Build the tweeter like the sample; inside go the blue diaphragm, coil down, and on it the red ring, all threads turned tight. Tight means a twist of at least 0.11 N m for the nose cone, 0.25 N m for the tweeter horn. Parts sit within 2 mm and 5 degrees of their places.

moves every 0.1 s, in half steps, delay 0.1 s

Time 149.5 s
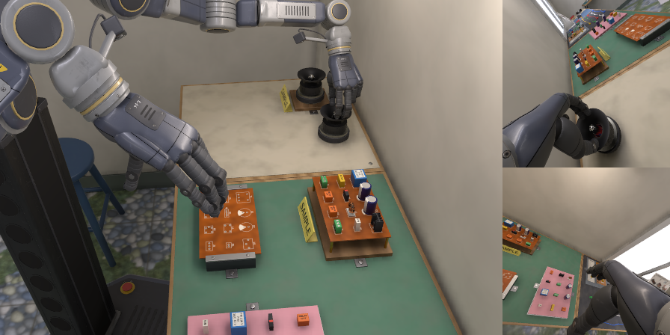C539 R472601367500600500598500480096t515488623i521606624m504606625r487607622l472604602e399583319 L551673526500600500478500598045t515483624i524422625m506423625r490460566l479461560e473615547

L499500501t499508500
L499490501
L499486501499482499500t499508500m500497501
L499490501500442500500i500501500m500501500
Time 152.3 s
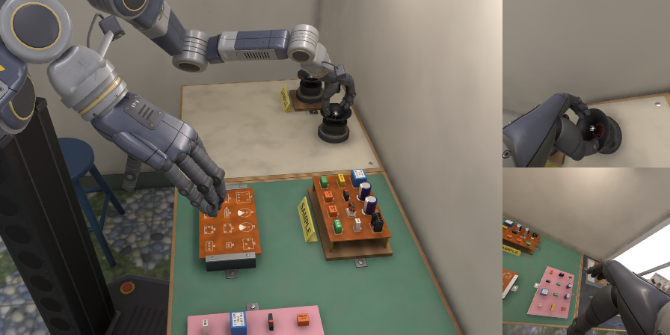C539 R472601366500600500598500480096t515488623i521606624m504606625r487607622l472604602e399583319 L551673527500600500413500452045t516483624i523423625m506423625r490460566l479461560e455637541

L497508500500594500500i501497501m500497501e483470540
L497510500500592500500m500496501
L496510501500592500500t497505500
L496510501499592501500t496505500i502496500m500496501
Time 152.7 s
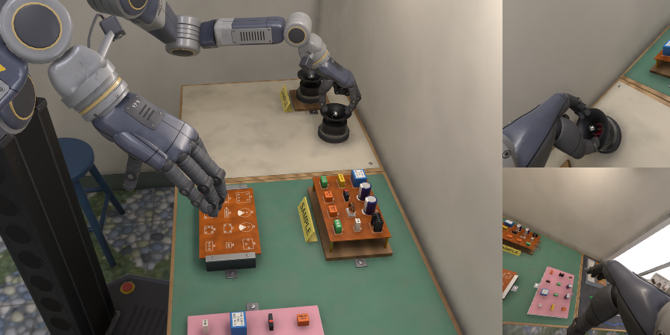C539 R472601367500600500598500480096t515488623i521606624m504606625r487607622l472604602e399583319 L551673527500600500404500529044t518482625i522422625m506423625r490460566l479461560e452628551

L497510500499594501500t495507500
L497510497500596500500t495509500m501496501
L497510500500600500500
L496510498500596500500t494510500
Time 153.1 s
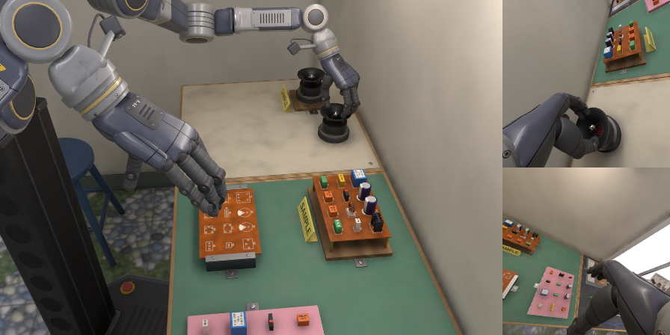C539 R472601367500600500598500480096t515488623i521606624m504606625r487607622l472604602e399583319 L551673527499600501446499584043t517481624i523423625m506422625r490460566l479461560e466620549

L496508498499560499500i502496501
Lt494510501m501495502
L496508501t494510501i502495501m500494502
Lt494511500
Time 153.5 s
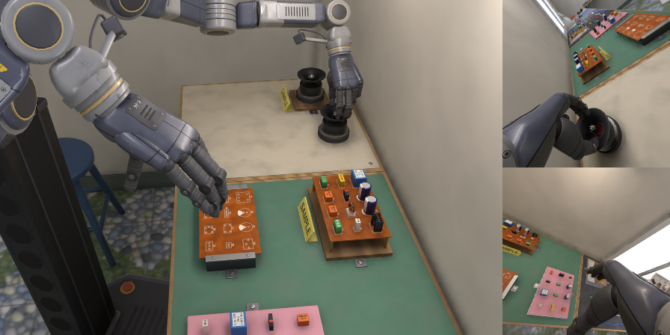C539 R473601366500600500598500480096t515488623i521606624m504606625r487607622l472604602e399583319 L551673526500600500478500597044t516482624i524423625m507423625r490460566l479461560e473616546

L496506501t494516499i502491500m500490501
L497492500t495526498i502481499m500480500
L499480501501492501500t496530497i501477498m500477499e492490512
L497486503501452501500t500520497m500480498e449516528
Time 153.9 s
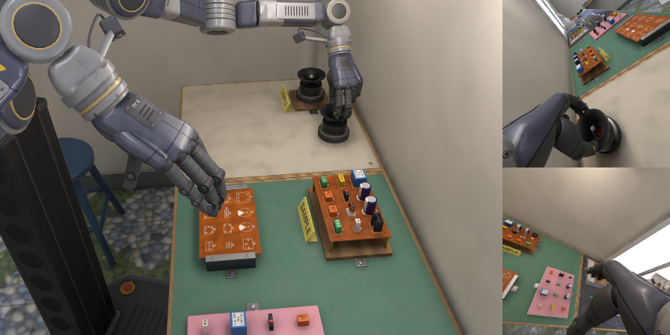C539 R472601367500600500598500480096t515488623i521606624m504606625r487607622l472604602e399583319 L551671526500600500477500597074t511499624i525410625m507410626r490460566l479461560e473615548

L496494501501412499500t504498500i498500500m500500499e414542533
L494498500500398497500t504489502i499507501m500508500
L497490497499404499500t503490502i499507501e431562490
L497468497499434499500e464550479
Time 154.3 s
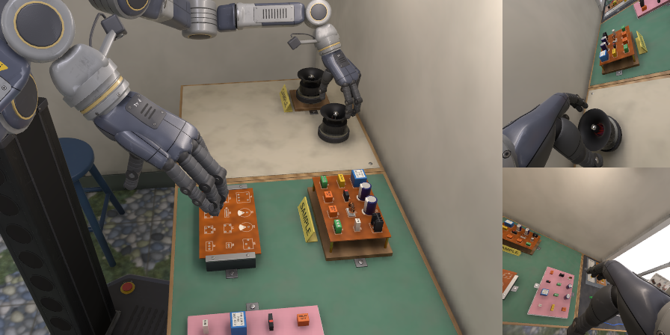C539 R472601367500600500598500480096t515488623i521606624m504606625r487607622l472604602e399583319 L550670527499600501430498571084t514504623i524405625m506404625r490460566l479461560e458623553

L497442503499466499500m500502500
L487424512500476500500t500499500
L474416522500472500500
L458422534500470500500
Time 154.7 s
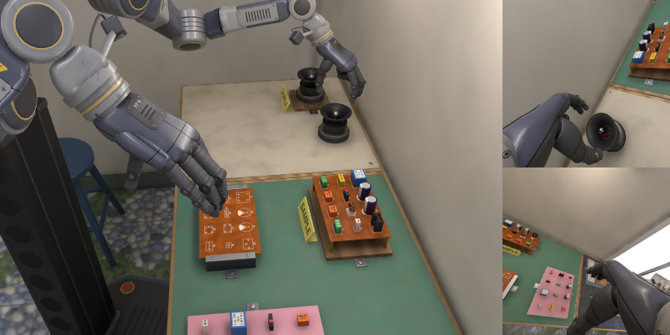C539 R473601367500600500598500480096t515488623i521606624m504606625r487607622l472604602e399583319 L549659528500600500409500542076t515499624i524408625m506408625r490460566l479461560e453627551

L447432543499472501500
L442454549499472501500e454494518
L442474549500472500500
L452496539500474500500
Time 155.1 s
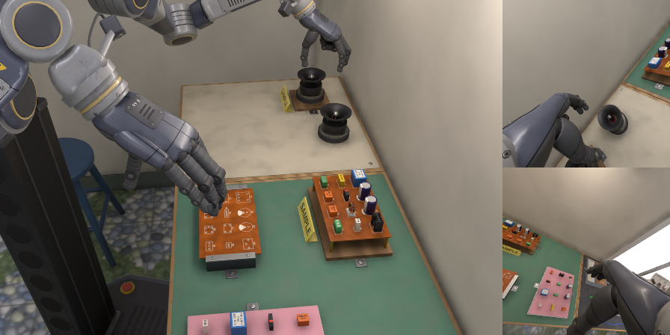C539 R472601367500600500598500480096t515488623i521606624m504606625r487607622l472604602e399583319 L537644538500600500401500517075t515498624i524408625m506408625r490460566l479461560e441626556

L465508527499478501500
L482508513500488503500
L494504503
hold
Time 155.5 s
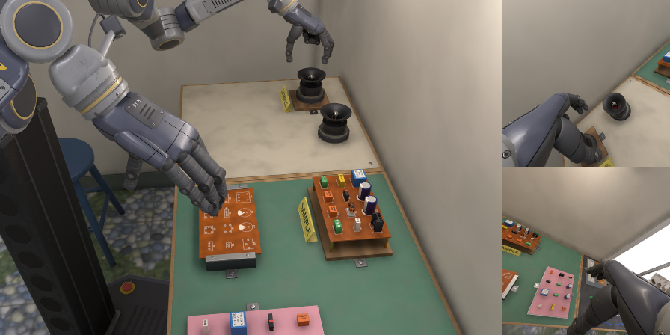C539 R472601367500600500598500480096t515488623i521606624m504606625r487607622l472604602e399583319 L531645543500600500400500504075t515498624i524408625m506408625r490460566l479461560e437629555

hold
hold
hold
hold
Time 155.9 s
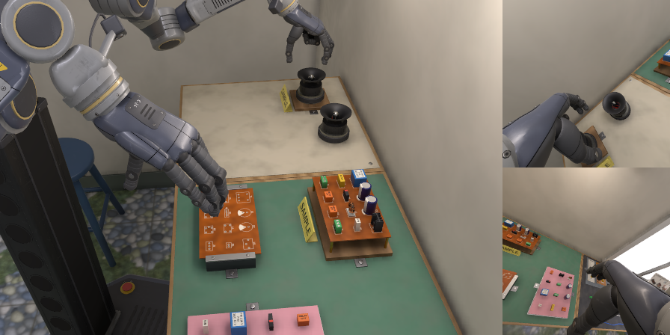C539 R472601367500600500598500480096t515488623i521606624m504606625r487607622l472604602e399583319 L531645543499600500400499504075t515498624i524408625m506408625r490460566l479461560e437629555

hold
hold
hold
hold
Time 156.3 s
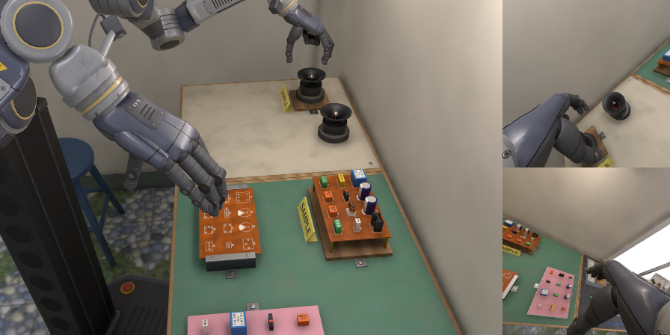C539 R472601367500600500598500480096t515488623i521606624m504606625r487607622l472604602e399583319 L531645543499600500400499504075t515498624i524408625m506408625r490460566l479461560e437629555

done
